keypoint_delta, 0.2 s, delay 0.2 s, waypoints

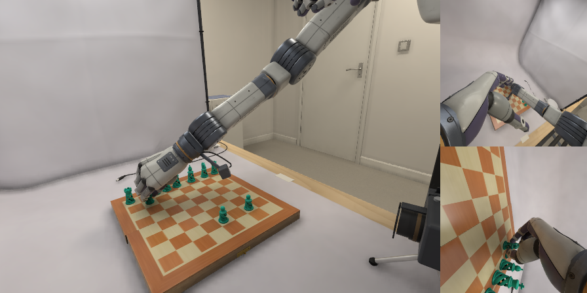R -198 281 497, -55 75 37, -59 -3 -81, 5, tips 15 32 125, 16 60 126, 6 43 74, -10 41 66, -21 39 59. L 182 -104 415, -27 57 77, 94 0 33, 96, tips 15 12 123, 21 -106 124, 4 -106 125, -13 -107 122, -28 -104 102. Camera 325, -2 31 95, 100 7 0

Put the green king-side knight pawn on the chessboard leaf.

R504487494498499497503499505t500508498i501493498m500500495r500500495l501500497 L500500500
